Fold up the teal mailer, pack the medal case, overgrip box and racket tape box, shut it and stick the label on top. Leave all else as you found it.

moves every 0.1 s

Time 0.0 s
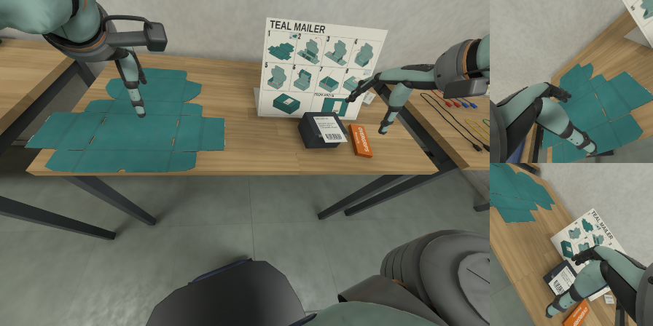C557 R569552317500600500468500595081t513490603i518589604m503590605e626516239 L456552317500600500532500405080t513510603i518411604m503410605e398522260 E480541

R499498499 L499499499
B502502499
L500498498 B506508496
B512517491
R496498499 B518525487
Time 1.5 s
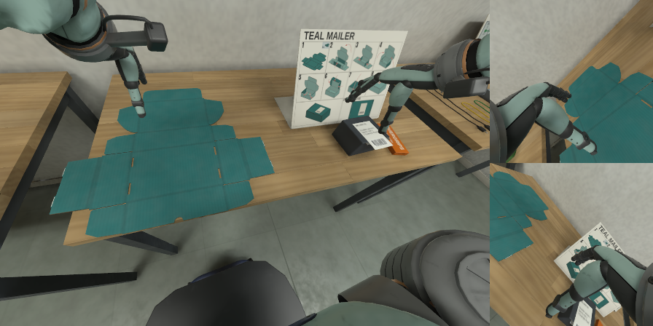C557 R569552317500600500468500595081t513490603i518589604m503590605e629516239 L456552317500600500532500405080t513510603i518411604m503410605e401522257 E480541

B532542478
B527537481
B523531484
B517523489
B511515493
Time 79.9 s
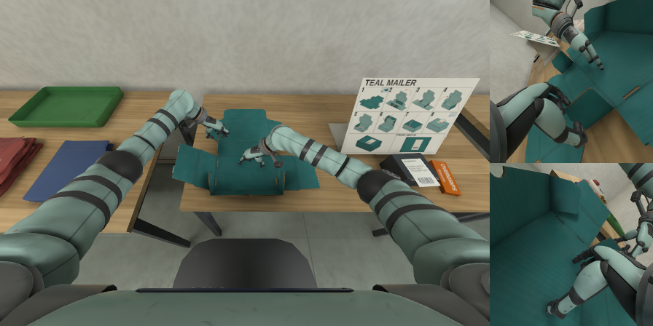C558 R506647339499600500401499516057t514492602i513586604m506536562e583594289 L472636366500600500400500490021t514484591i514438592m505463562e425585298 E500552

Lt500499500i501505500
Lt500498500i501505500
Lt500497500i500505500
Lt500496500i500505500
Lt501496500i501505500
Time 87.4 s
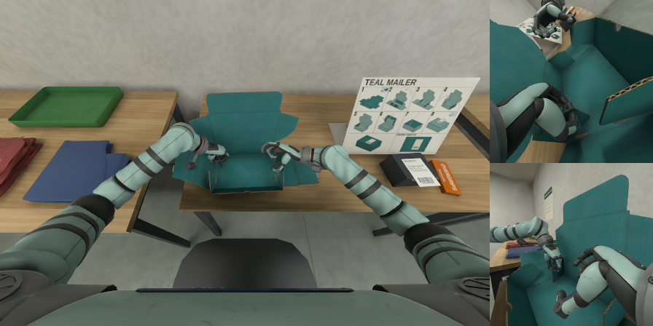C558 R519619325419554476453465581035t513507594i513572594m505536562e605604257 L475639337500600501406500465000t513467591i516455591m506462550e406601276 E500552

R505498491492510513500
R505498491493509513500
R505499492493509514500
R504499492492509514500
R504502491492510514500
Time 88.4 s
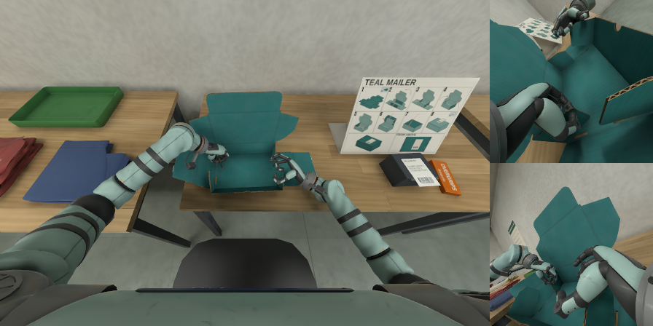C558 R523624321401514494490477597035t513507594i513572594m505536562e594617234 L475639338500600501406500465000t513467591i516455591m506462550e406601277 E500552

R499505520492500499500
R500506520491500499500
R499508518491500498500
R499509517492501498500
R499508510
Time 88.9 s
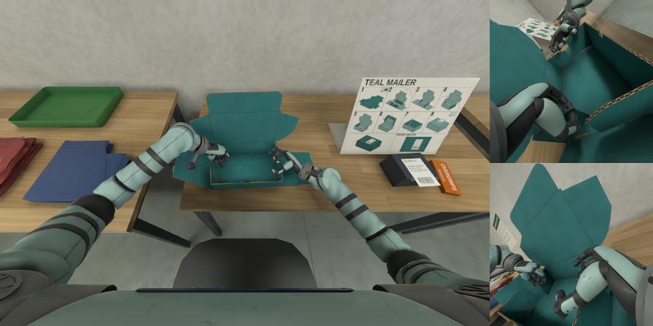C558 R523628331402515491490493599035t514507594i513572594m505536562e597614246 L475639338500600501406500465000t513467591i516455591m506462550e406601276 E500552

R499507503499500500500t499500499
R499506499
R499506498t497499499
hold
R499505498t494498500
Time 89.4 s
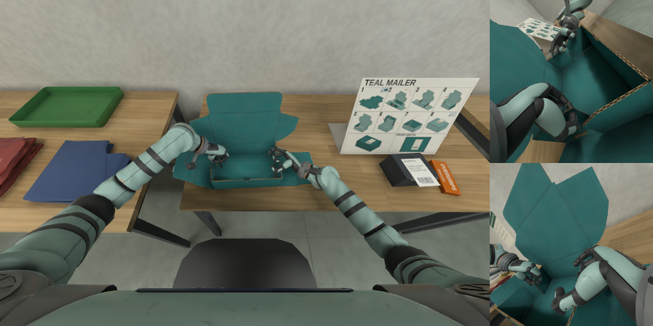C558 R523630333402516491490495599033t517508593i513572594m505536562e596614248 L475639338500600502406500465000t513467591i516455591m506462550e406601277 E500552

hold
Rt492497499m500501501
Lt506497498i500501501m500503505
Rt491497499 Lt509515505i498489504m500500508
Rt491497499 Lt509518506i498488505
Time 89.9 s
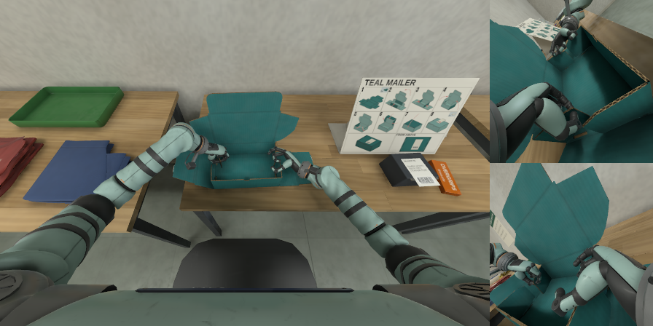C558 R523630333402517491490495599034t516508593i513572594m505536562e597614248 L476639338500600501406501465000t517469591i515454593m506463551e406601277 E500552

Lt509517505i498486505m500500509
Rt491496499m501501501 Lt506508501i498488502m499499509
Rt490497499 Lt500509505i499485503m499498509
Lt498510505i501490503m499497509
Lt495509504i502493502m499496509
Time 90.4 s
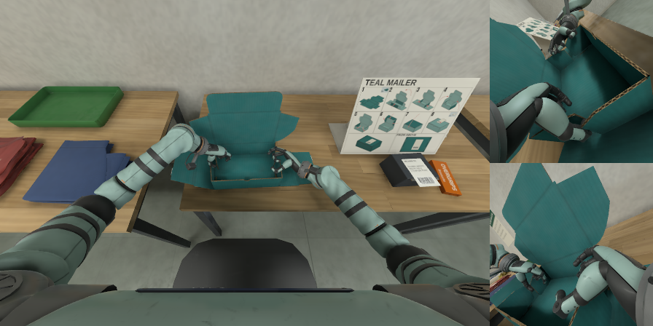C558 R523630333402517491490495599035t514506593i513572594m505536562e597613248 L475640337500600500406500465029t522488600i513432599m505461566e406602276 E500552

Rm500502501 Lt493503502i501495502m499495509
Lt493497501i500496502m499494509
Lt495498501i502500502m500493509
Rt492497498 Lt497501502i502502503m500492508
Lt499504502i503502502m500491508
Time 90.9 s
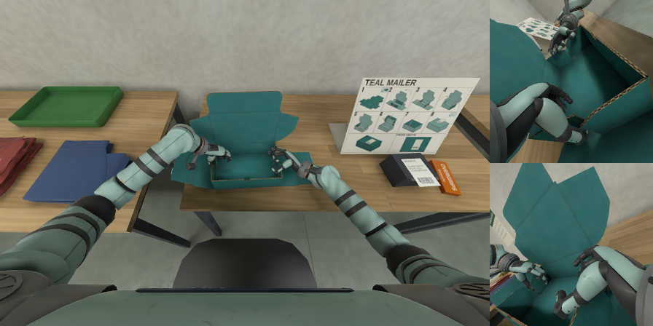C558 R523630333402517490489495599036t513506593i513572594m505537562e597613248 L475640338501600500406501465038t514490602i516428603m504452580e406602276 E500552

Rt493497499m500501502 L500495500t499504502i502500502m500491507
Rt493498499 L500477500500504499500t499503501i501498501m500493506
Rt494498499 L499458500501508496500t499502501m500495505
L494451499502509493500i500498501m500496505
Rt495497499 L486454498502509491500t500501500m500497505
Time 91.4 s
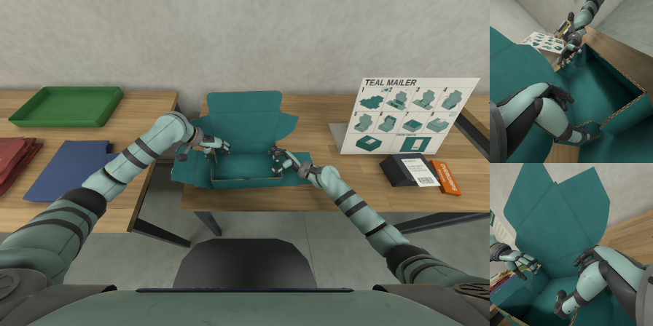C558 R523630333402517490489495599035t513507593i513572594m505537563e597613248 L474625337506600502404507474048t512495605i517426605m504442590e402596279 E500552

Rt495496499 L474463496502508488500m500497504
Rt495495499 L463473494503506485500m500497504e477499477
Rt495494499 L458479494503505483500m500497504
Rt495494499 L457483494502505483500m500497504
Rt496494499 L457488493503503483500m499497504
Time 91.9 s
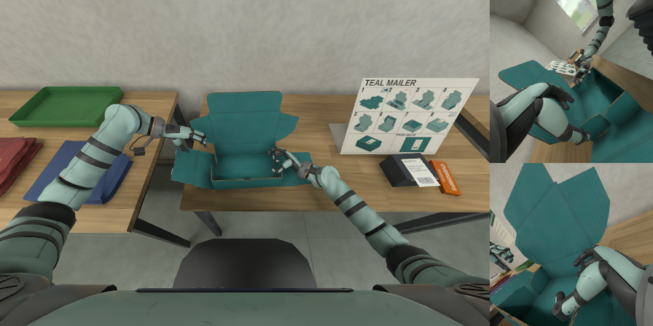C558 R523630333402517490489495599038t514504593i513572594m505537563e597613248 L456611335534594505407534486052t513496604i517426605m504437597e390594268 E500552

Rm501500501 L457494492503501482500m499496504
Rt495495499 L458502492502499482500m500496504
Rt494495499 L459510492502497483500m500496503
Rt494495499 L460517491503495485500m500496503
Rt495496499 L461524492503494486500m500495503
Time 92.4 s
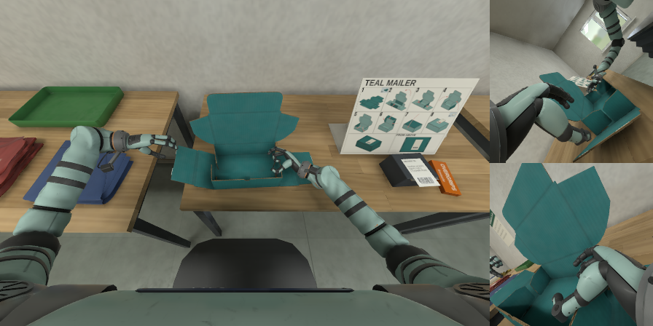C558 R523630333402517491490495599041t516500593i513572594m506536563e597613248 L434613330562578512423563486055t513496604i517426605m504431602e386599253 E500552

Rt496496499 L465533495502492489500m500495503
Rt497496499m500501500 L472537497501491493500
L484525498
Rt498497498m500502500 L495508500500498499500
Rt498497498
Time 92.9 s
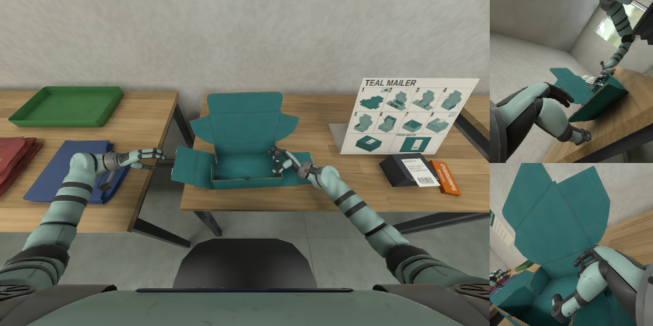C558 R523630333402517491490495599043t517499594i513572594m505536562e597613248 L421626329569569521434572480057t513496604i517426605m504426605e390604249 E500552

Rt499497498m500501501 L502499500500500501500
Rt499497498
Rm500501502 L502501499
L507508497496500499500
Rm500501502 L514515496493500497500
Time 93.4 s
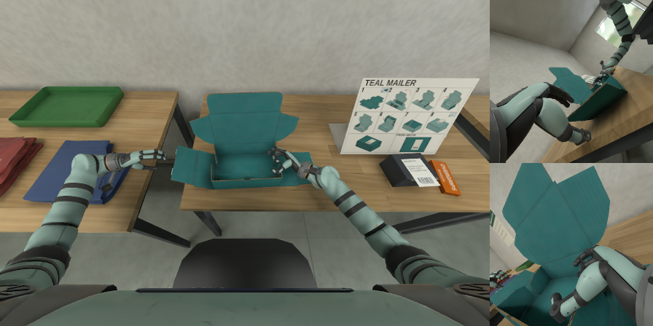C558 R523630333402517491490495599043t518499593i513572594m505537562e597614248 L423628329569569519434572478057t513496604i517426605m504426605e390605248 E500552

L518517496493500497500
L521515497495500499500
L526507499497501501500
L533501501i501499500
L539491503500501504500i502499500
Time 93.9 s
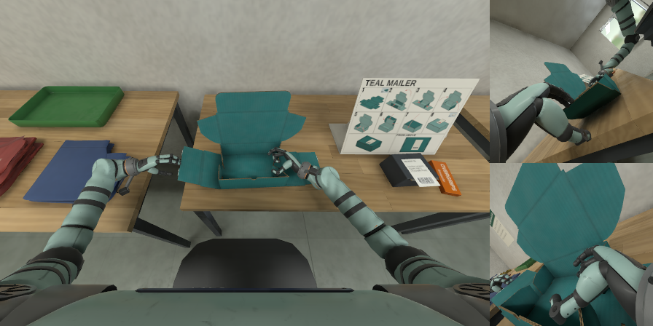C558 R523631333402517491490495599045t518498592i513572594m505537564e597614248 L435634327571569513436572473056t513496604i517427605m503426605e396609248 E500552

Rt498499499 L541483503500502506500i503498500m500499500
L542481504500503508500i504497501m500498500
Rm500499499 L540481505500503508500i502498501
L539485505502504509500i499500500m500499500
L539492506504506511500i498502499m500501500
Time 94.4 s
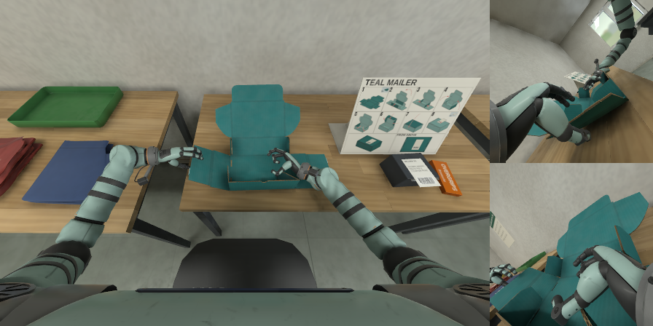C558 R523632332402515491490495599044t516498592i513572594m505537563e595615246 L456626329561578510425562477058t513496604i520424606m503425605e397609251 E500552

R500499498 L536500506503507513500m500501500
L530507504502507514500i499501500
L521511503500506516500
L514512502498504517500
Rt501500500 L510511500498503517500
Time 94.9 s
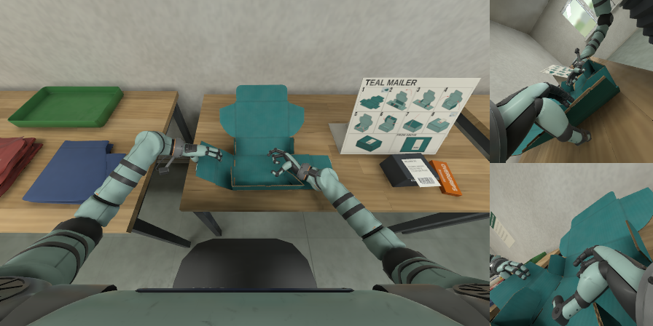C558 R523632332402515491490494599044t515498592i513572594m505537563e595615246 L469631332538592505408538488057t513496604i518426605m504426605e400605264 E500552

Rt499506501 L507510500498502517500
R500495499t498508501 L505510500498502517500t500499501
R500493499 L503510500498501517500
R500493499 L503509500498500517500e507494515
R500494499t499502500 L503509499498500517500
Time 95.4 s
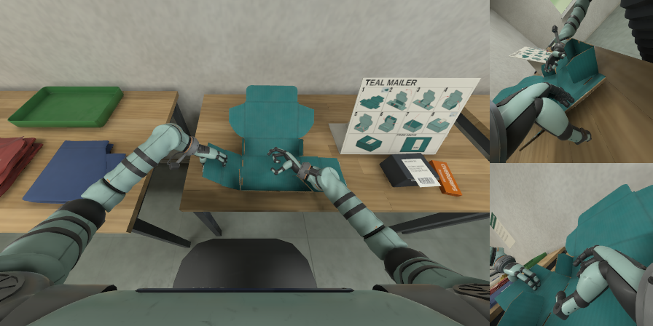C558 R523630332402515491490494599036t513506593i513572594m505537563e596614246 L471637332507600500401507489057t513496605i518426605m503425605e402600274 E500552

R500496499 L502509499498500517500
L501508499499500516500t501499499m500502500
L501505499499500511500t501498498m500503501
Lt501496498m500504501
hold
